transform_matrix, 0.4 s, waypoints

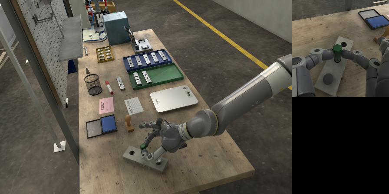R 478 -521 975, 79 -32 -53, -37 -93 0, 13, tips 0 -26 159, 30 95 176, 0 11 161, -30 94 176. Camera 537 44 1669, -13 -78 -62, -97 24 -10
matrix: 0.489 -0.374 0.788 0.478 -0.201 -0.927 -0.316 -0.521 0.849 -0.004 -0.529 0.975; gripper: 0.013; thumb: 0.000 -0.026 0.159; index: 0.030 0.095 0.176; middle: 0.000 0.011 0.161; ring: -0.030 0.094 0.176

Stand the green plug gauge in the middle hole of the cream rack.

matrix: 0.489 -0.374 0.788 0.478 -0.201 -0.927 -0.316 -0.520 0.849 -0.004 -0.529 0.967; gripper: 0.000; thumb: 0.000 -0.014 0.153; index: 0.030 0.094 0.176; middle: 0.000 -0.008 0.149; ring: -0.030 0.095 0.176
